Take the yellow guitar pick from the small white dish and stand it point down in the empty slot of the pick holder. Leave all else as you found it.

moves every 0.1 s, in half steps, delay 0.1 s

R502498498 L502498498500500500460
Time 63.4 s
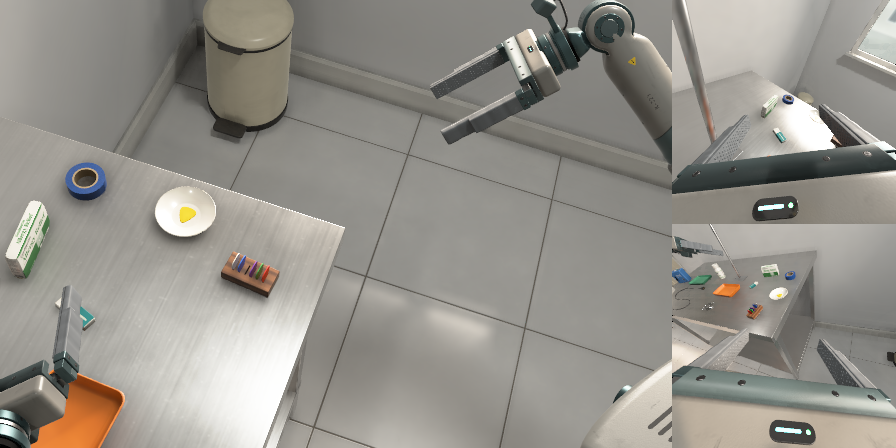C557 R560735456420556480501535594128e667734415 L425727361487539591587460529128e430726218

L507502507494496501460
L518506519484490503460
L535510537476480504460
L551514550468470504460
L565514560466462504481
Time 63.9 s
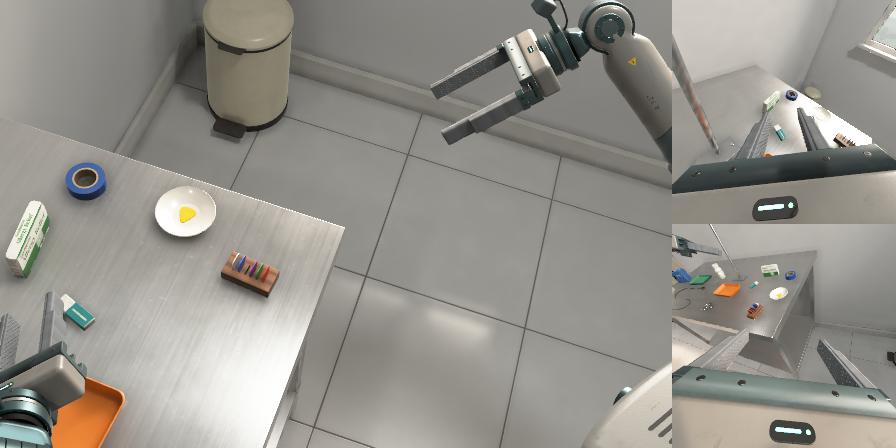C557 R560735456420557480501535594128e667734415 L430729366478549584584466542040e428733235

L578512566468456504500
L589512570470450505500
L596516573474442502500e535472770
L594518575480440499500e541430745
L579518568487446498500e526380686
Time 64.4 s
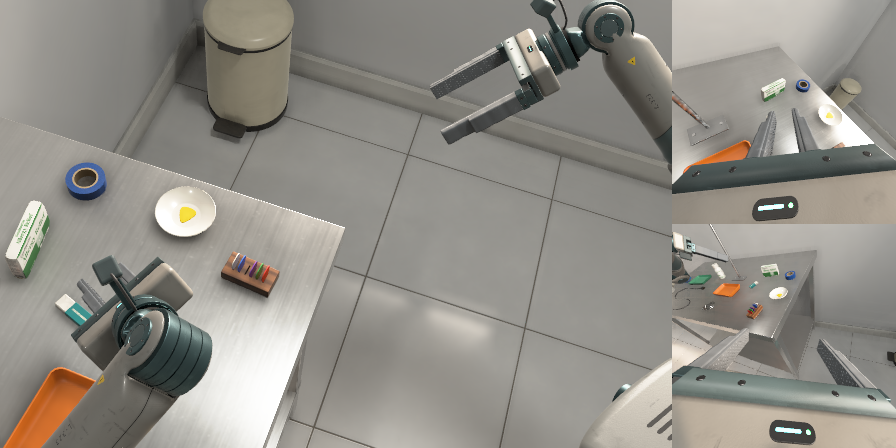C557 R560735456420556480501535594128e668734415 L448733382450564558562479576030e431732289

L561518556491452497500e518354641
L547518549495458497500e522350612
L544526555499452492500e545364616
L546534567500444488500e570394624
L544542578503436483500e589426625
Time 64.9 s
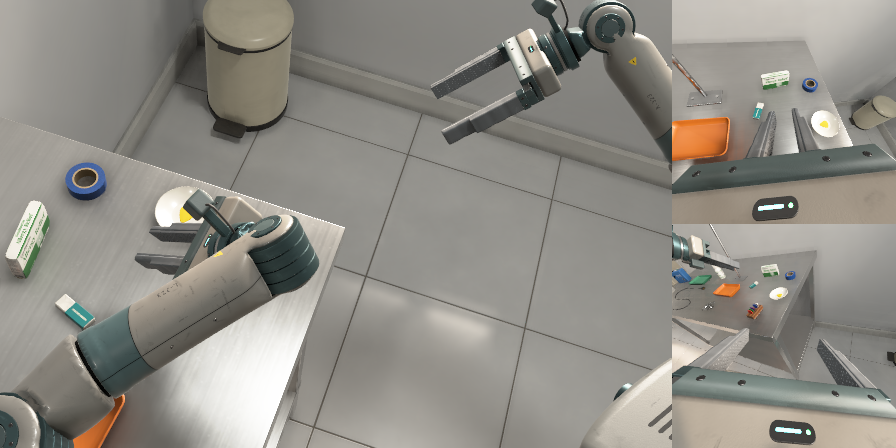C557 R560735456420556480501535594128e668734414 L459738394436567537533481592030e436708313

L541546582504436479500e597448615
L528548578508436476500e592464596
L519548576512438474500e587472582
Re496498503 L510550569513438471500e581480567
L507552566515440471500e577484558
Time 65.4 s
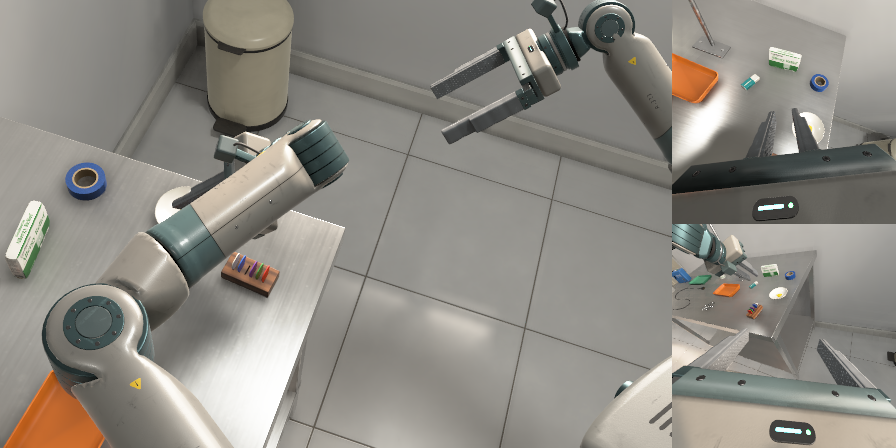C557 R560735456420556480501535594128e668734414 L466749413437578505477476594030e460694340

L502552560515442469500e572496550
L498550557517444467500e564512544
L494548550516444463500
L493550542517446460500
L492548534517446458500
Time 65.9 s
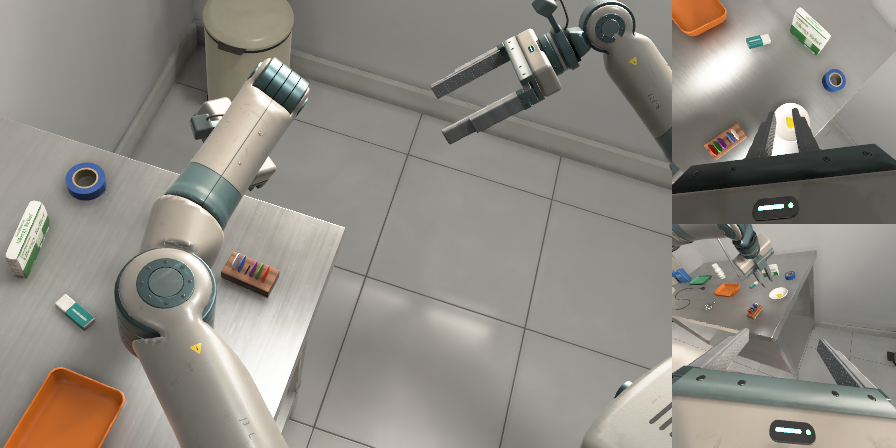C557 R560735456420556480501535594128e668734415 L466760426459591490434478572030e474695349

L492548526517448458500
L493540517516452461500
L496536511514458463500
L497526505511468470500
L498518500508478478500
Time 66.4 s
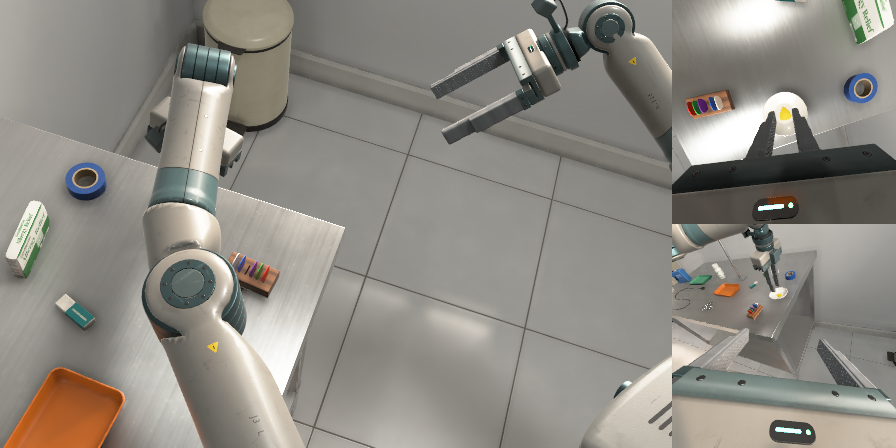C557 R560735456420556480501535594128e668734415 L464768431488599490410494544030e479700352

L502508498504488487500
L499502496503494495500
hold
hold
hold
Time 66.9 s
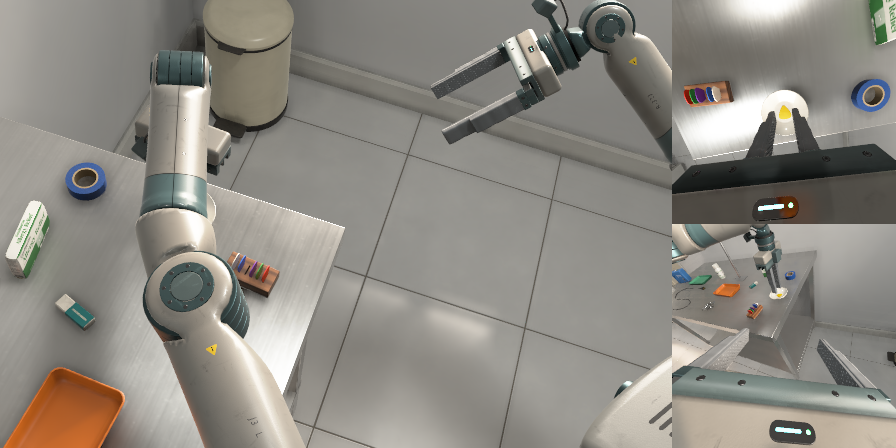C557 R561735456420556480501535594128e668734414 L464770431497600492407500536030e479701352

hold
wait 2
L501510494500500500504
L501522492498500500500
L501530492
L501528492498500500495
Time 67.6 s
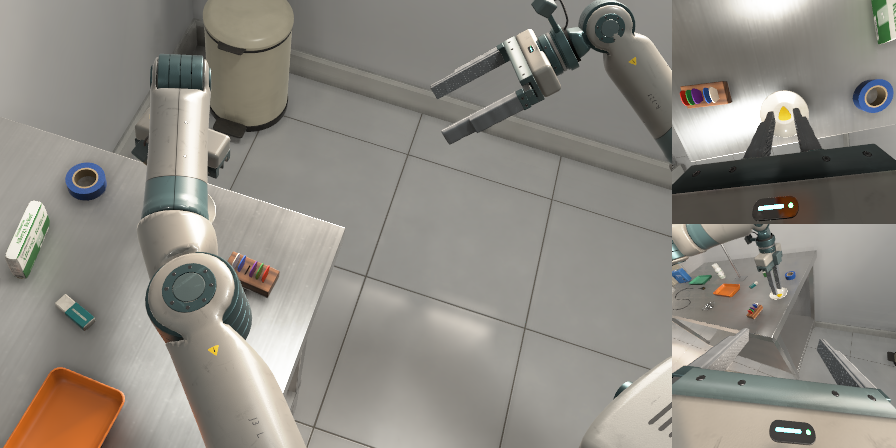C557 R560735456420556480501535594128e668734414 L464773431497600491407500537034e481703353

L501520492
L503512491
hold
L501500492
hold
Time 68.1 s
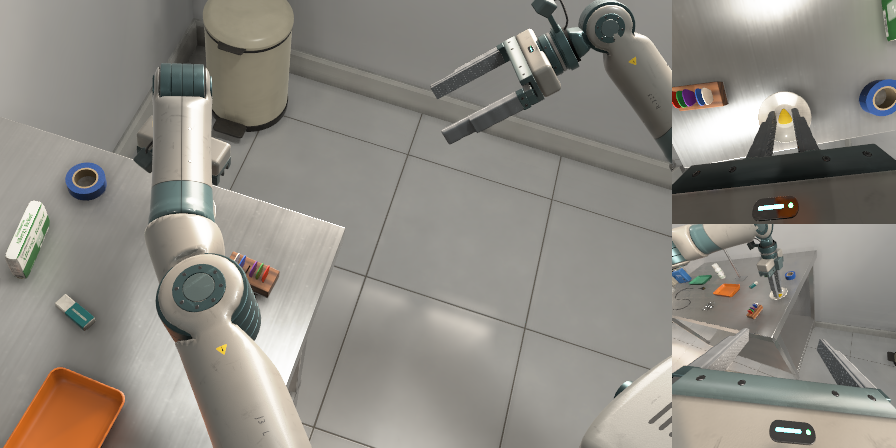C557 R560735456420556480501535594128e668734415 L464776431496599491407500537029e482704353

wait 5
L501498494
L501500494500498500500
L501504494
L503506491
L501506492
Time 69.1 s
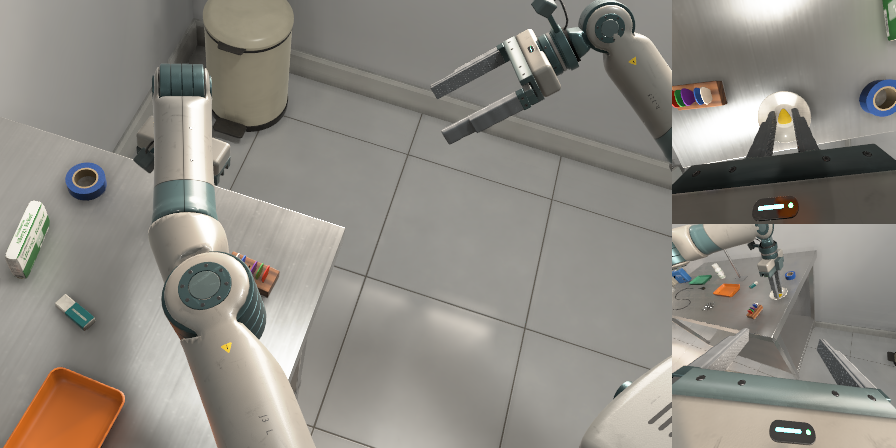C557 R560735456420556480501535594128e668734414 L464777431497599490407500536029e485704354

L503506491502500500500
hold
hold
hold
hold
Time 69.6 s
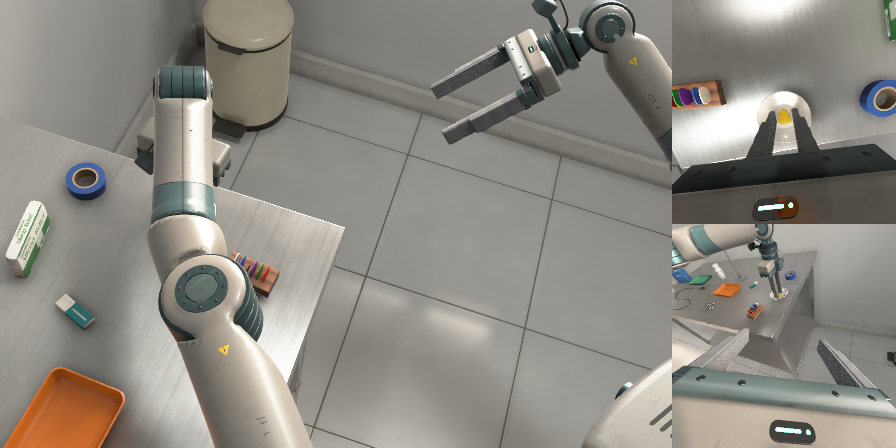C557 R560735456420556480501535594128e668734415 L464777431496600491407500536029e483705353

L503504491500500498497
L501504492500500498496
hold
hold
hold
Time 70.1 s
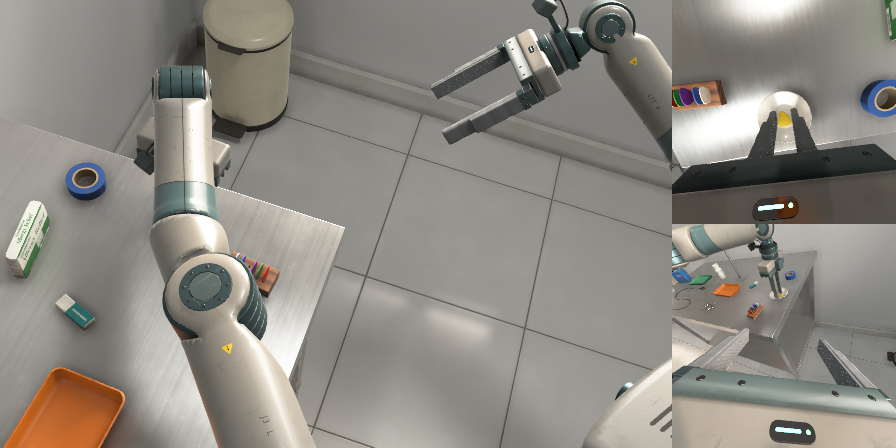C557 R561735456420556480501535594128e668734415 L464777431497600491407500536026e484705354

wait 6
L501496492
L500492490
L500488490
L502484489
L503486491
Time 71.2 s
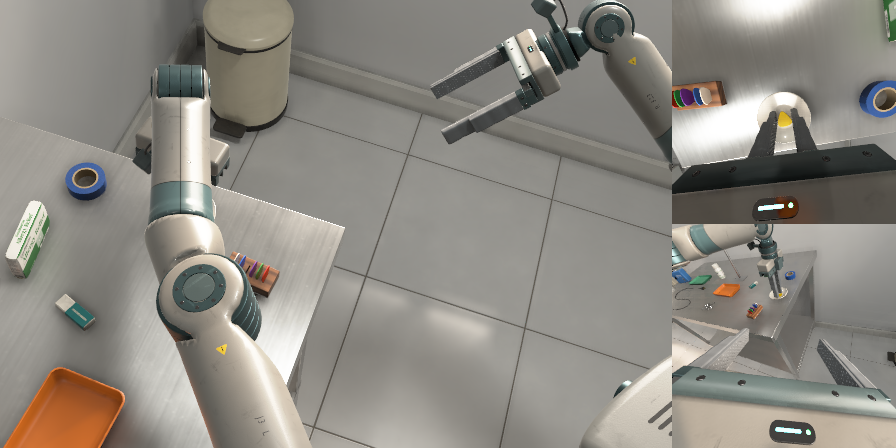C557 R560735456420556480501535594128e668734415 L464776431497600491407500536026e482704353

hold
hold
hold
hold
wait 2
R493494493496500499460 L503490493502506502500
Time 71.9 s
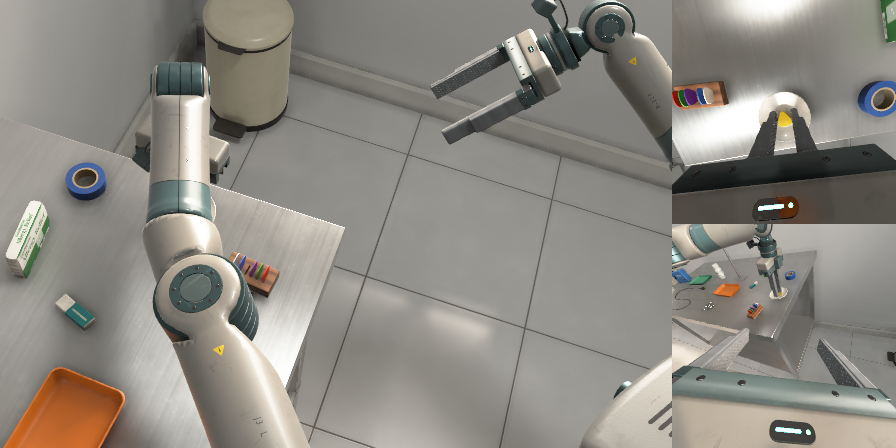C557 R560735456420556480501535594128e668734415 L464775431497600491407501536026e482704353

R486488490491500495460 L503482493506516501500
R473482482482498491460 L502468489510528500500
R461474476474498488460 L502456486514540500500
R446466469465498484460 L507438481516552499500
R439460464460496483465 L514426477518562499500
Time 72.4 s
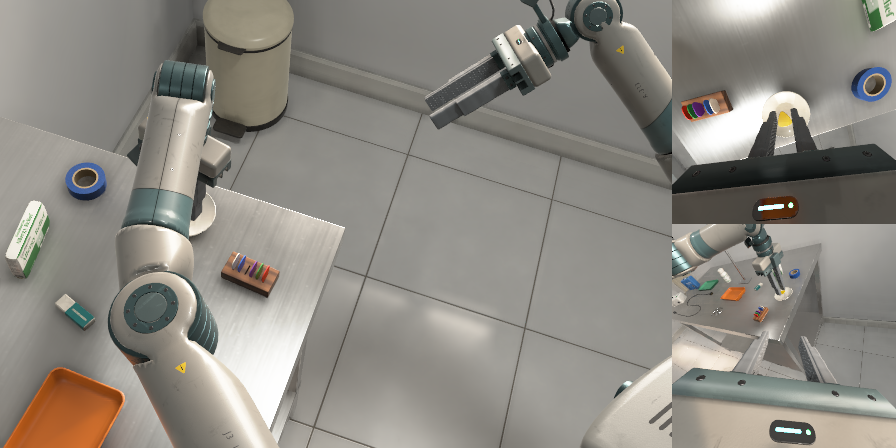C557 R554731453424558471503548587046e659732419 L465769430495600499417496556026e466704344

R430456459458496481500 L520416472520566499500
R428454458458496479500 L523412468520568499500e427470444
R423452455460496479500 L526410465520570501500
R423452453460494479500 L530408462520570501500
R420450451462494480500 L534410462518570499500
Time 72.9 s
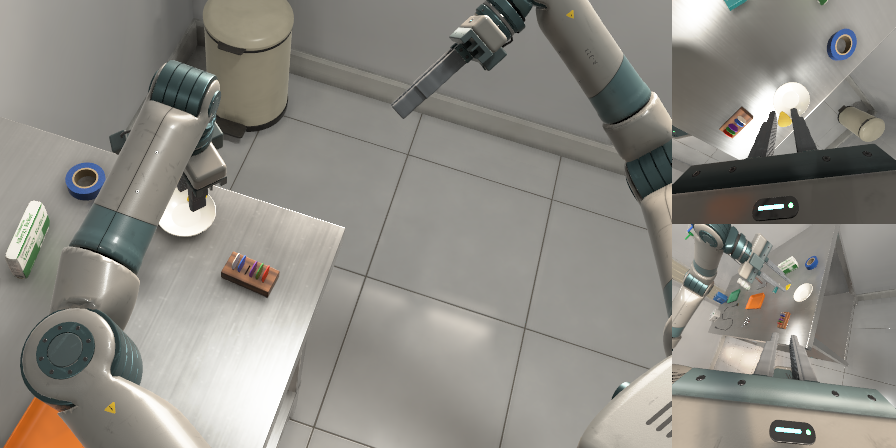C557 R538722444434556450510573568021e637725427 L470750423498599517455484588026e449698331

R418450451462494480500 L534410462518570499500
R416452450464494480500 L536412463518570499500
R416452448466492480500 L538412463518570501500
R415454446468492479500 L541416465516570501500
R417454443468492481500 L541418467516570499500
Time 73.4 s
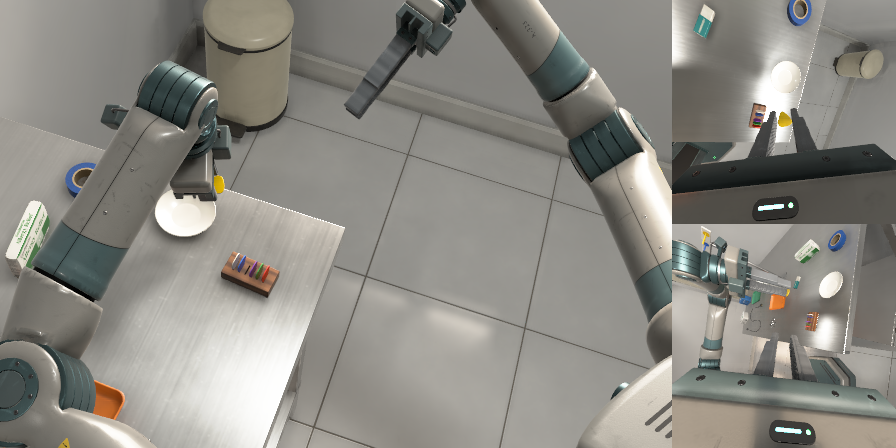C557 R520712434446549432519586547021e614717430 L478731416509595529505471596026e441693321

R419458443468494479500 L541422468516570499500
R421460445470494479500 L540426471516570499500
R426464446472492478500 L542430472516570499500e494480491
R430468445474492478500 L540432475516570499500e500482498
R438474446476492478500 L540434475516570499500
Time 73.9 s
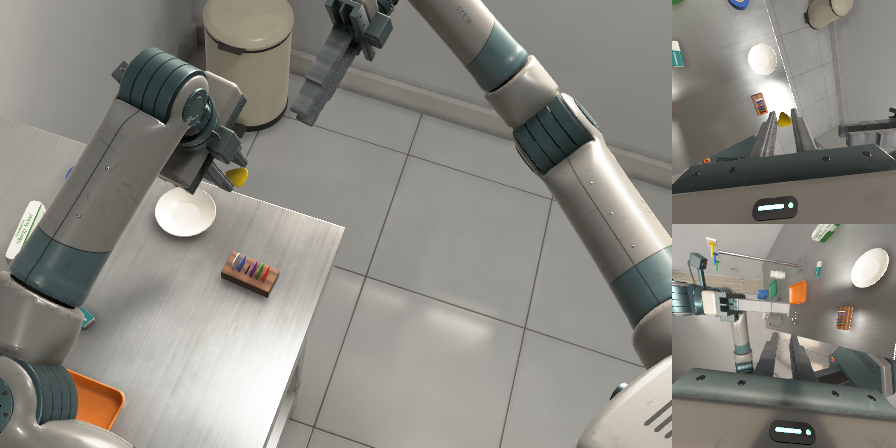C557 R503704423457539418531591527021e592710427 L486715410525592531552460576026e439689318

R446482448476494478500e423466479 L538438475516568497500
R458488455480494481500 L537444477514564498497
R469494463483494483500 L531452480512558498500
R483496472490496488500 L524466486508540499500
L513482492504522499500
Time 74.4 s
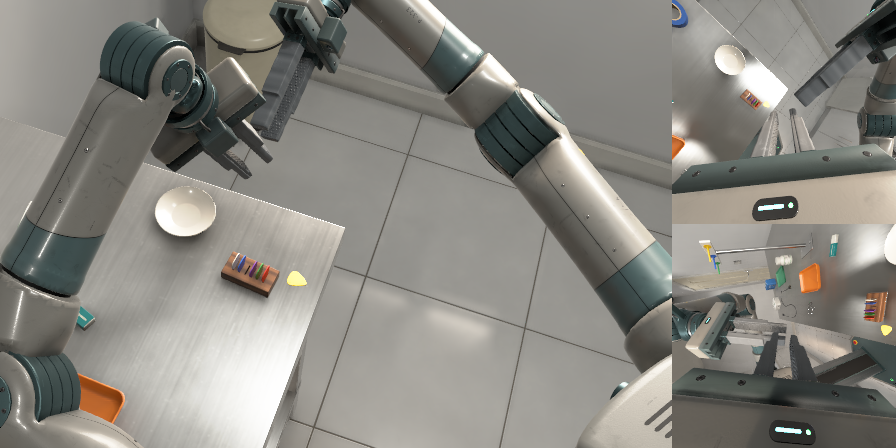C557 R494701414466532412543589516021e581705423 L493705406539589525578454543022e440687319

L505494495
hold
hold
R508512497510496498508 L498496488502498502500
R514530498522494496500 L492492479507496503500
R521554494538490495500e510480508 L486488466511492506500
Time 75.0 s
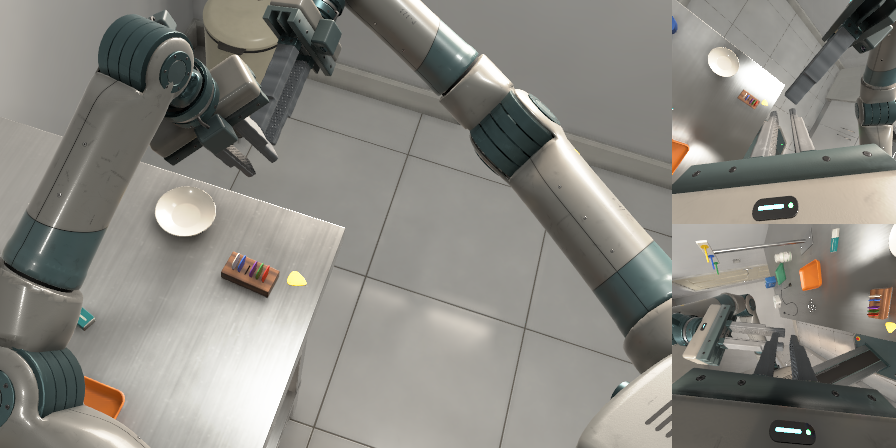C557 R494703414469535412545588518029e579704422 L494703405540588525580453538022e440687319

R527574491548488494500e529474515 L480486457516490507500
R534596486555484490500e542478517 L477484451517488507500
R540612483559484488500e546488518 L475484448517488507500
R543628478560484483500e543510513 L471486448518488509500
R543632476560486483500e537514512 L469488449518488509500
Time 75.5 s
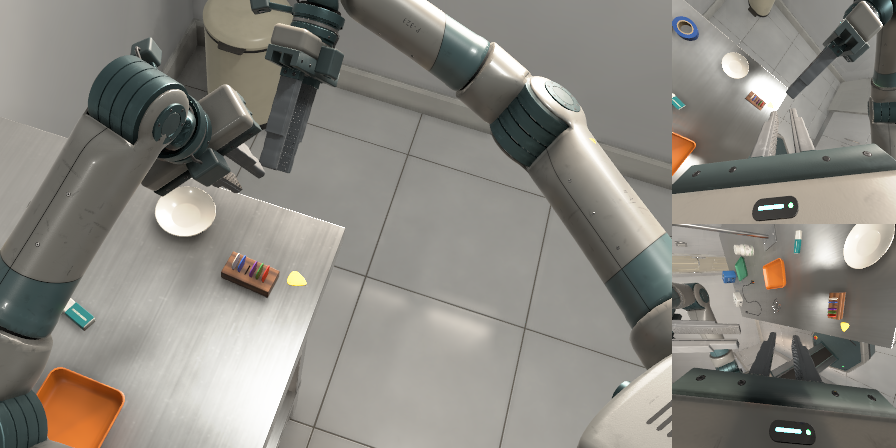C557 R500722411480567428546571553029e589702426 L489701395533586538579453539022e431688306

R540634475558486482500e525522506 L469488451518488509500
R538634473557488480500e513522502 L469492453518488509500
R534634476557488478500e493518497 L468492457518488509500
R528630477557488476500 L471494460518486509500
R521616482552488475500 L473494464518488509500
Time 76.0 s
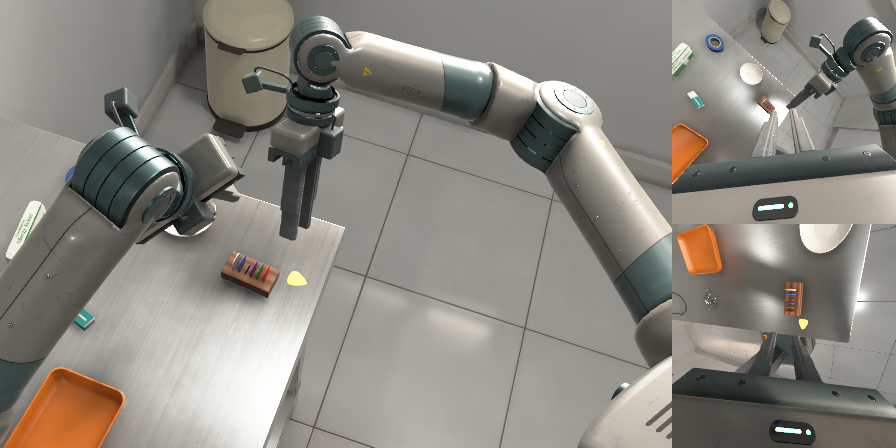C557 R508752406499593463548533581029e592706427 L481699386522582553579453540022e425690291

R514598487545488476500 L478494469516488509500
R509570494535492482500 L484496478513492506500
R506546497524494488500 L491498485509494505500
R504522499513496494500
R504508499
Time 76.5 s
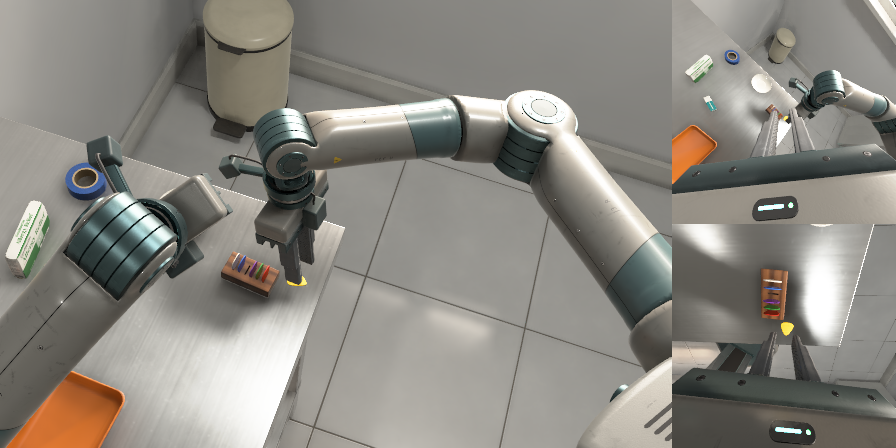C557 R510770404514599491544502590029e584708424 L477698380514577563578453541022e422691283

hold
hold
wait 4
L504496499
R504498499 L506496499
hold
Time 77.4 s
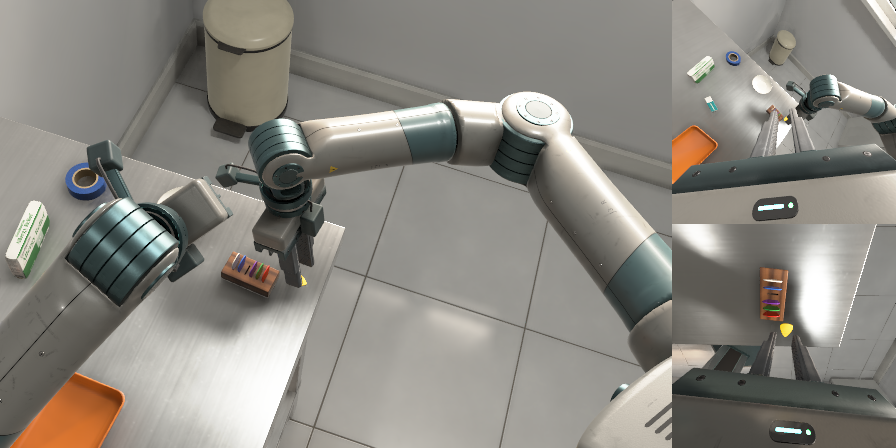C557 R510771404515599492543500590029e584708424 L477698380513577563578453541022e422691283

hold
R504498497 L504496497
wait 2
R502510502
R503520504
R503528504502500498500
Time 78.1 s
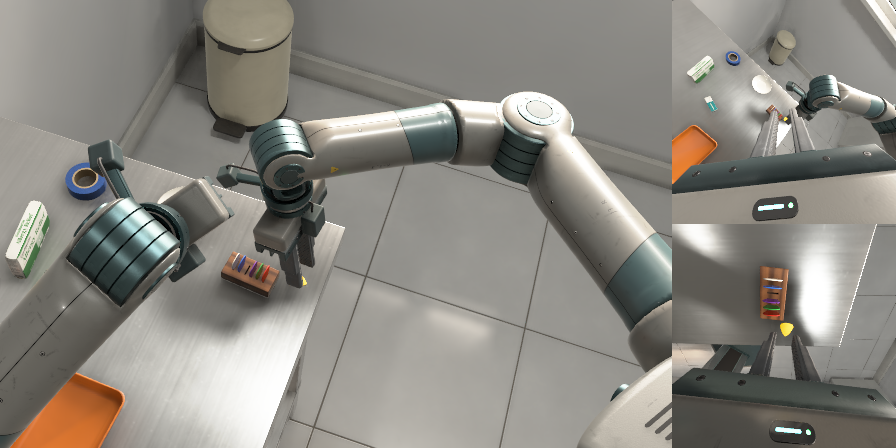C557 R511772404515599492543500590029e584709424 L477698380513577563578453541022e422691283

R503526504
R502522500
R502514500
L504498499
hold
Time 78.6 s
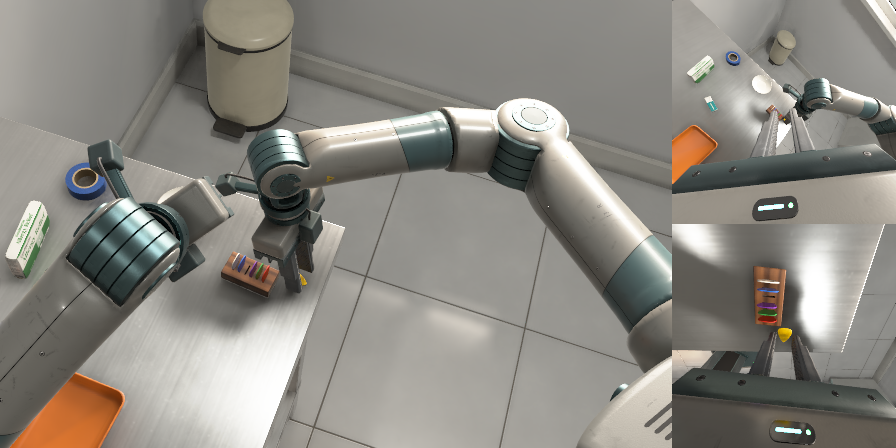C557 R511777405516598493544499590029e584711423 L477698380513577563578453541022e422691283

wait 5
R502500500
R502500500498498502500
R502502500
R502502500
hold
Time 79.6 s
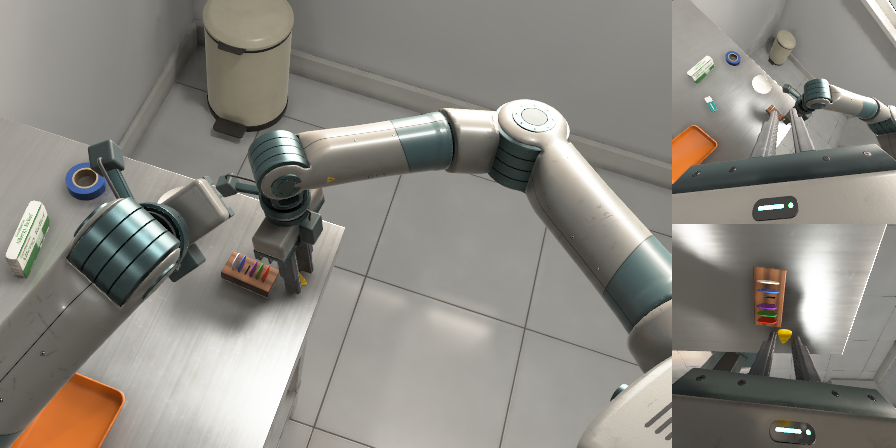C557 R511777405516598492543500590029e584711424 L477698380513577563578453541022e422691283

hold
hold
R502500498
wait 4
R502500500
hold
hold
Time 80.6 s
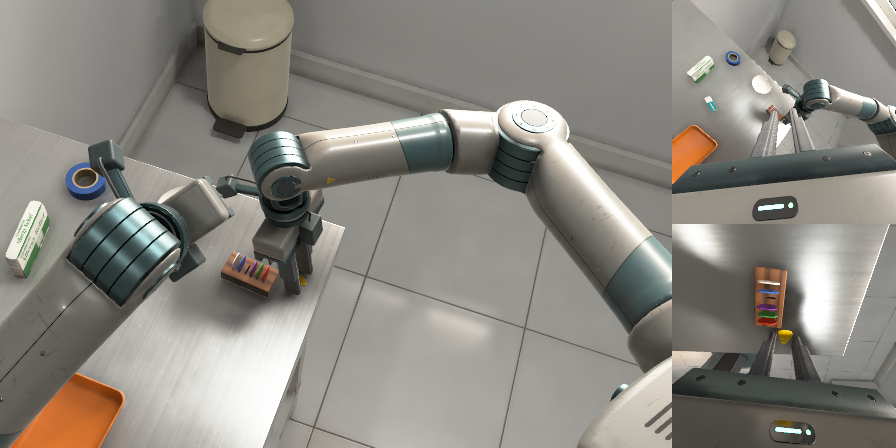C557 R510778405516598492543500590029e584711424 L477698380513577563578453541022e422691283

R504500499
hold
R504500499
R502500500
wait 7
R502502500
hold
hold
R502502500500500500497
hold
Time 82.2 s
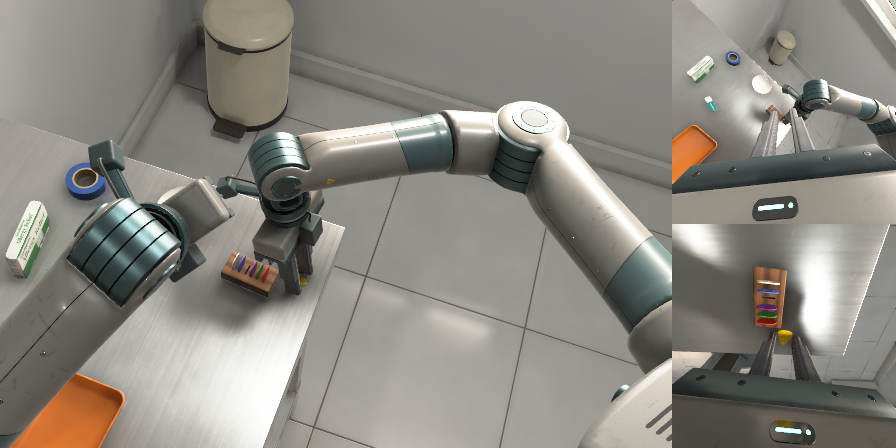C557 R511778405516598493543500590029e584712423 L477698380513577563578453541022e422691283

R502502498500500500497
hold
hold
R502502500500500500496
R502502500500500500509
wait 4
R502488500497502505500 L504506501502498502500
R502474498492504512500 L509514503505496503500
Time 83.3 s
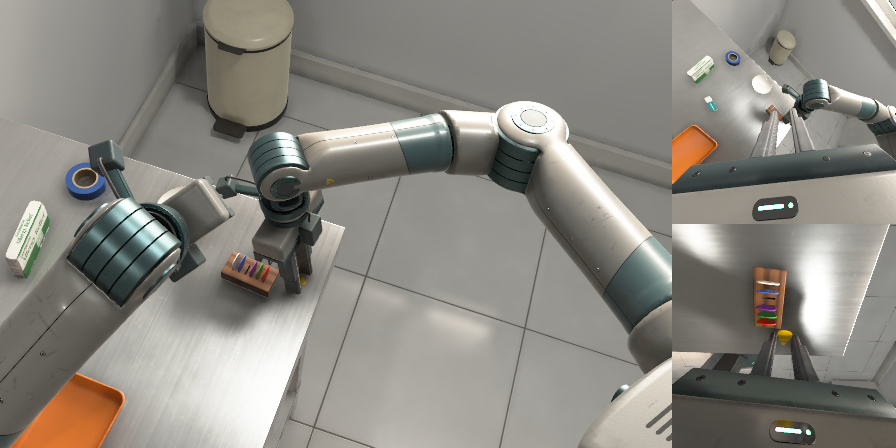C557 R510778405515599492543500590026e584712424 L477698380513577563578453541022e422691283

R496450499483506521500 L513530506509494505500
R492432499477508528500 L520542509513492506500
R480416499470510536500 L524560512516488509500
R467408500466512540500 L527572516518486511500
R455406498463514545500 L530584521520486511500
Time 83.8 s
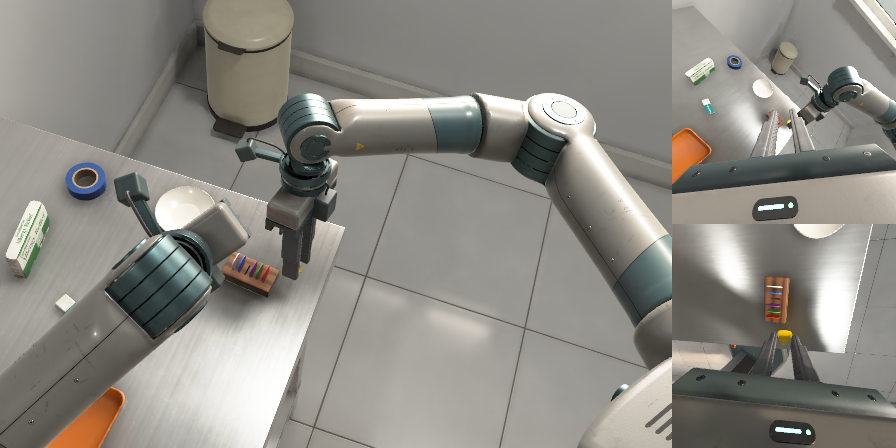C557 R507764405493597475546525585026e596710427 L481708382504571571578453542022e422698283

R445408497460516548500 L531592525522486510500
R438416496458518548500 L530596531524484512500
R435424499458520548500 L528594534526484512500
R435438499459520546500 L523586539524484512500
R439448500463520543500 L517574540522484510500
